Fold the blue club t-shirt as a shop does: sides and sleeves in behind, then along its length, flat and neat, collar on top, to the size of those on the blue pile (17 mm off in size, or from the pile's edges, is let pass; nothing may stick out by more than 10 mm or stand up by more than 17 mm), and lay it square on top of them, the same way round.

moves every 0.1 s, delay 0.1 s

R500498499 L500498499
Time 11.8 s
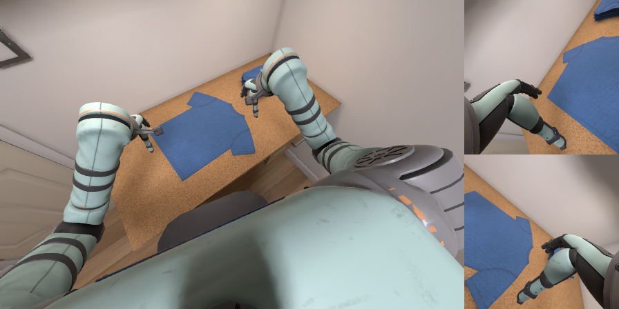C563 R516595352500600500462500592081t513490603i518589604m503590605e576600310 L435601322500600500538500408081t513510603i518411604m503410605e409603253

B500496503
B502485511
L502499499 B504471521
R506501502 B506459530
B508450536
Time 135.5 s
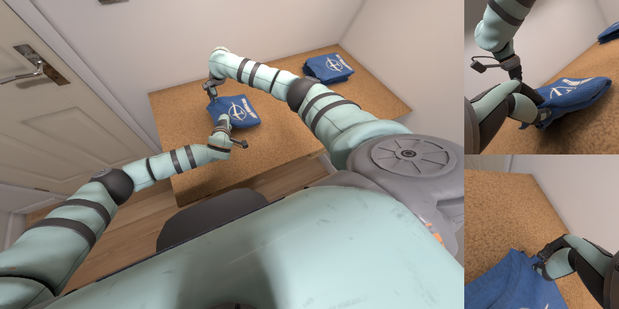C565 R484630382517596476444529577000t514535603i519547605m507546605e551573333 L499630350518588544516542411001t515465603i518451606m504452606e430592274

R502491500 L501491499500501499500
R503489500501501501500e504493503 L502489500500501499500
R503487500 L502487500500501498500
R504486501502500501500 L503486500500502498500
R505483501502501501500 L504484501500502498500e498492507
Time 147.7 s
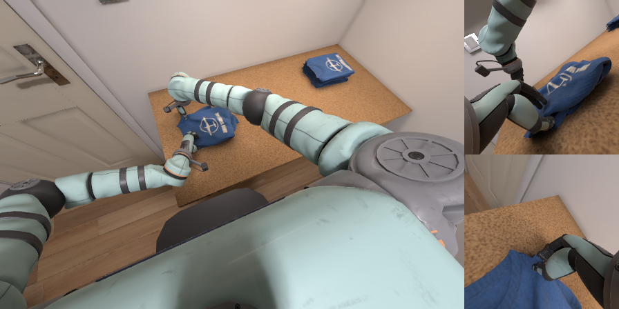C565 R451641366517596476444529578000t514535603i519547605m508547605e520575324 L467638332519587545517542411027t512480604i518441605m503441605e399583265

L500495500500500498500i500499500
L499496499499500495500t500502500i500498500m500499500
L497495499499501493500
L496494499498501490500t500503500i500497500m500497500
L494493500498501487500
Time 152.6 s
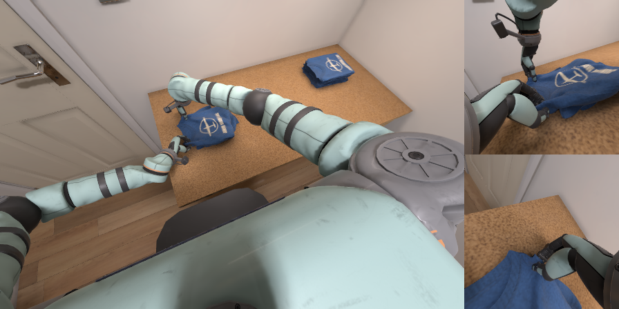C565 R451642366517596476444529578000t514535603i519547605m508546605e521575324 L459643331549581533534517408002t514463599i517450603m503446603e391583256

L502501499t499502502i500503500
L502502499t499503502i500501500m500503501
Lt499504502
L502501498t500504501i500499501m500502501
Lt500503501
Lt500505501i500497501m500500501
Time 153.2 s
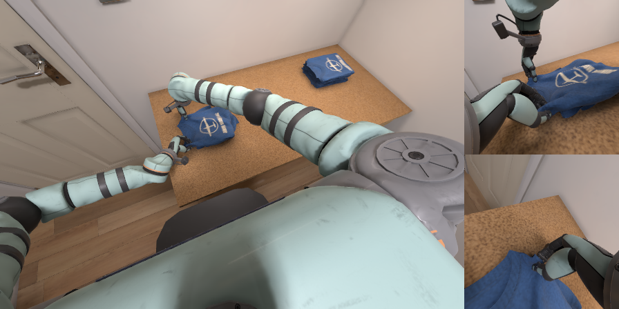C565 R451642367517596476444529578000t514535603i519547605m507546605e521576325 L459643331548581534535518408008t513469603i517450604m504446605e391583256

Lt500507501i500495500m500498500
Lt500507501i500494501m500497501
Lt499506501
Lt499507501m499497501
Lt499502501i500502500m499498501
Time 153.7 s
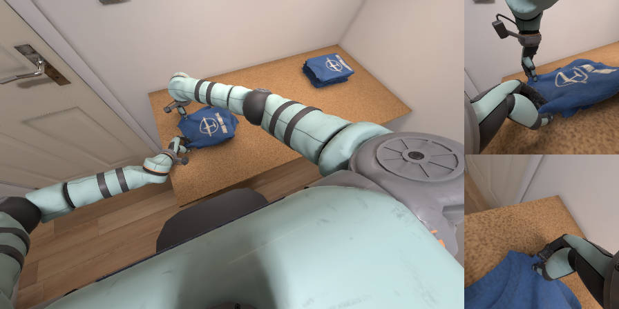C565 R451642367517596476444529578000t514535603i519547605m507546605e521576325 L459643331549581534535518408017t514474604i517444606m504445604e391583256

Lt500494499i500507498m500501500
Lt501486496i500511497m500503500
Lt501481493i500513495m500506499
Lt503476488i499516493m500509497
Lt503474485i499518491m500512496
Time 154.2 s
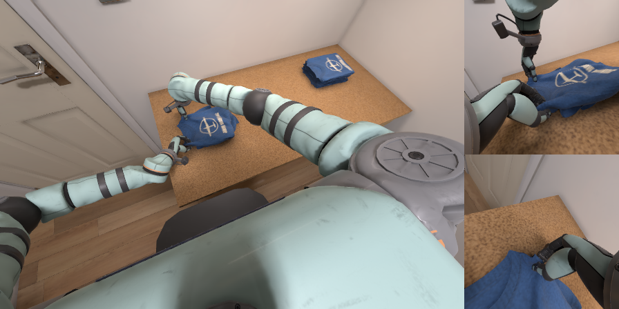C565 R451642367517596476444529578000t514535603i519547605m507546605e521575325 L459643331549581534535518408004t514466602i517452604m504446604e391583256

Lt504473484i500519491
Lt505473483i501520490m500510496
Lt504472483i499521490m500510497
hold
Li500522489m500511497
Lt504471482i499523488m500511496
L502502499
Lm500511496
L502501498i499524488m500511496
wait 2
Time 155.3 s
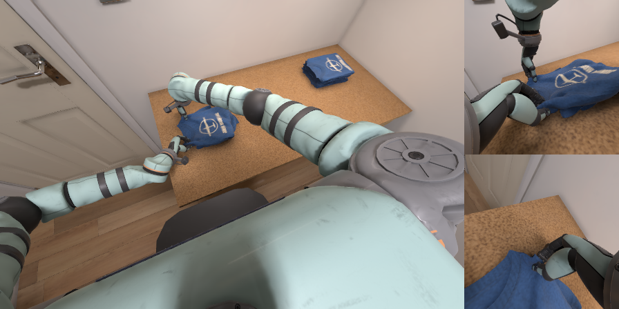C565 R451642367517596476444529578000t514535603i519547605m507546605e521576325 L459643331548581534535518408001t514464602i518451604m504450604e391583256

R501497499 Lt504470481
R502496499 L503499498
R503494500499501501500 L504496499499500501500m500512495
R504492500499501502500 L505492500
R505490501499500503500 L506488501499500502500t503472483i498523489m500510496
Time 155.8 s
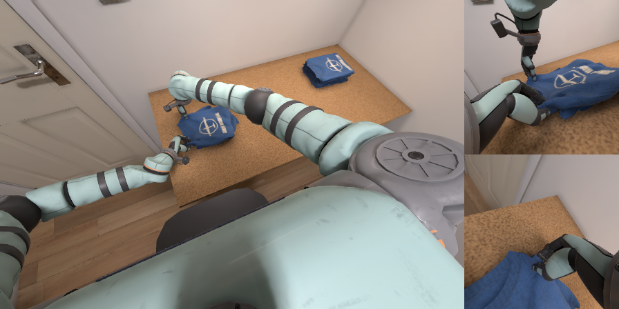C565 R451640367516596475444529578000t514535603i519547605m507546605e522575325 L460642331548581533534517408000t514464602i518451605m503451604e391583256

R506488501498501503500 L507485501499499503500t502478489i499518492m501507497
R506486501498501504500 L508482501499499503500t501484493i499513495m501505498
R506484501498501505500 L508479502498500503500t501486495i501512496m501504499e502487514
R508482502498502505500 L509477503498499504500e503485517
R508480502498502505500 L510475503498499505500e505486517
